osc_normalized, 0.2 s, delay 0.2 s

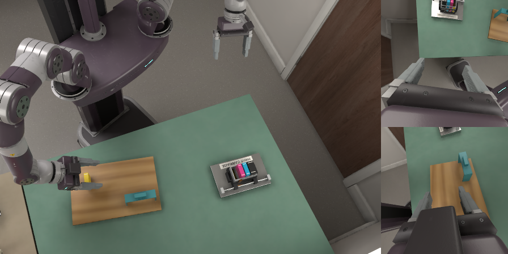R 318 -322 110, 43 65 -63, 84 -55 0, 68. L 357 255 281, 35 -26 -90, -58 -82 1, 94. Base. Camera 690 -420 1234, -22 36 -91, 71 69 10

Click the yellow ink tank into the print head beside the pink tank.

[-0.033, -0.035, -0.049, 0.006, 0.003, -0.004, -0.45, -0.002, -0.001, 0.001, 0.000, 0.000, 0.000, -1.00, 0.000, 0.000, 0.000]
